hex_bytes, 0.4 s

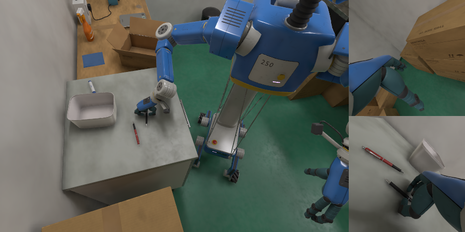R -115 833 501, 0 100 0, -100 0 -4, 12, tips 17 28 107, 17 66 107, 6 43 74. L 388 523 79, 0 100 0, 30 0 95, 96, tips 15 12 123, 21 -106 124, 4 -106 125. Base. Camera 1731, 3 86 51, 100 -4 0

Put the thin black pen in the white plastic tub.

80580481C800800800ED780C8417FF80F7CE808800800800800800800800800800000800800800800800800800800800800800800
